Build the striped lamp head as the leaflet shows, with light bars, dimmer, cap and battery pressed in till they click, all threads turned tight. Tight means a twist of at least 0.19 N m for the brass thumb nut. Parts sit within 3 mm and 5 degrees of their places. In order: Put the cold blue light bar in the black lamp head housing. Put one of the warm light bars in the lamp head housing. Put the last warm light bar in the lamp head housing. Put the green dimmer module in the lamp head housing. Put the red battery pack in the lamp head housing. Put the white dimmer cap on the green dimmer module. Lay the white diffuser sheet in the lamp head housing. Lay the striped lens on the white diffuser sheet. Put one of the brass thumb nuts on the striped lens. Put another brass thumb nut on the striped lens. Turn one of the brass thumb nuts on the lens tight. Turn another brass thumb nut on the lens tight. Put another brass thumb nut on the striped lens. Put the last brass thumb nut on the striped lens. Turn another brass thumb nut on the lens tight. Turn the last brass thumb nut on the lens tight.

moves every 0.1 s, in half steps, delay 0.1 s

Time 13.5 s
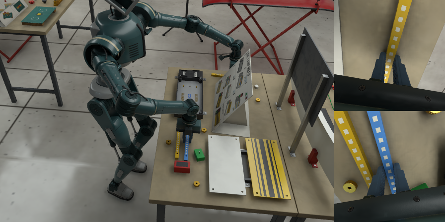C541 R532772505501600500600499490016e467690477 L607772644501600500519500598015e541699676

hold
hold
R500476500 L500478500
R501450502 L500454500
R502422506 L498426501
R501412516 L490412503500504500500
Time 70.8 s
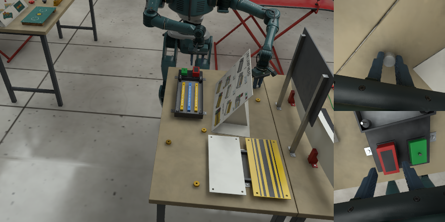C541 R552751644501600500400501507049e481690671 L642773620500600500409500458023e663690688

hold
R484498484 L500476500
R466496467 L498450501
R448494449500498500500 L497424505
R437494438 L497414516
R428494430 L488426548
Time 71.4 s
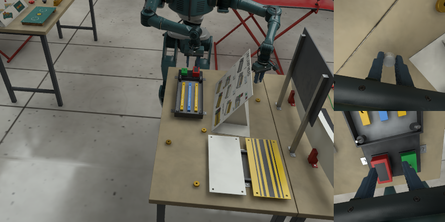C541 R544750636501600500400501506049e477689671 L642761621500600499409500457023e664687690

R422492426500498500500 L473450582
R422492426 L446474588
R424492425498498501500 L417490574503500501500e510492518
R427494427 L392500549e491492478
R433494433501498502500 L378500526
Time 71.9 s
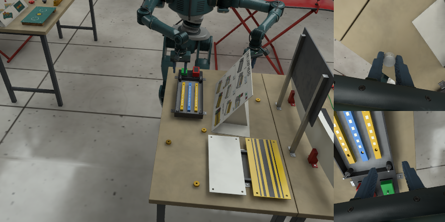C541 R523747616501600500400501504049e472688672 L628751640500600499410500457023e671683701

R446496448 L374498512
R463496461 L374498506
R481498479 L376498505
R493498492 L376498505
L378498505e423498423
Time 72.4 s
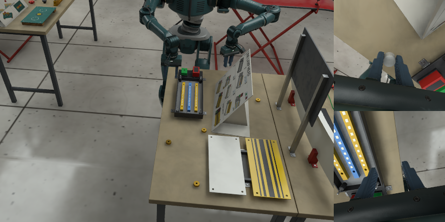C541 R512746606500600501400500504049e476687671 L595750643500600500410500457023e660683684

L375496504e416494426
L375496504500500500500
L378496505
L378496505
L378496505
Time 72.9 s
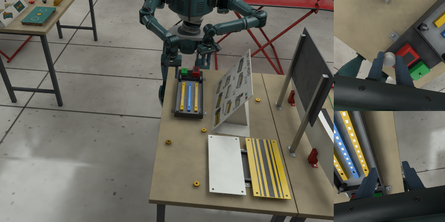C541 R512746606500600500400500504049e476687671 L561749644501600500410500457023e636683665

L382498506
L394500504
L425510503501500502500
L458518501
L484514501
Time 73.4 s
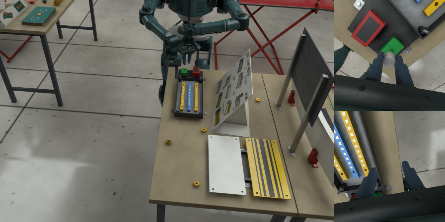C541 R512746606500600500400500504049e476687671 L535750646500600500410500457023e610685657

L496506499
hold
L502500499
L502502499
L502514499
L502530499
